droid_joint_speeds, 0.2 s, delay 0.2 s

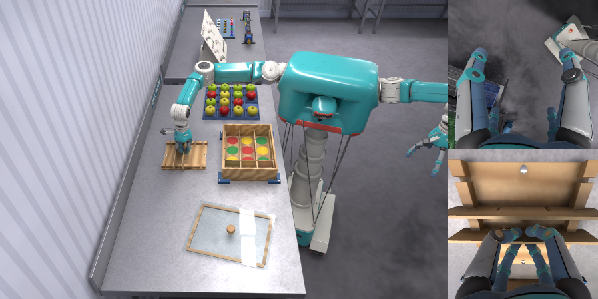R joints 51 85 -52 80 -87 83 33, 456 -563 38, 1 1 -100, -90 44 -1, 10, tips 0 -12 123, 14 0 123, 0 12 124, -11 0 124. L joints 109 79 -82 85 -68 104 -59, 467 387 295, 1 0 -100, 0 -100 0, 126, tips 0 73 123, 73 0 123, 0 -73 123, -73 0 123. Torso joints 395. Base. Camera 1463 3 1067, -70 -26 -67, -34 94 0

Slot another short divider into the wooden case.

[0.04, 0.03, 0.02, 0.01, 0.02, 0.06, 0.00, 0.97, 0.000, 0.011, -0.007, -0.018, 0.000, -0.011, 0.000, -0.018, -0.015, 0.025, 0.000, -0.016, 0.00, 0.00, 0.00, 0.00, 0.00, 0.00, 0.00, 0.00, 0.000, 0.000, 0.000, 0.000, 0.000, 0.000, 0.000, 0.000, 0.000, 0.000, 0.000, 0.000, 0.000, 0.000, 0.000, 0.00]
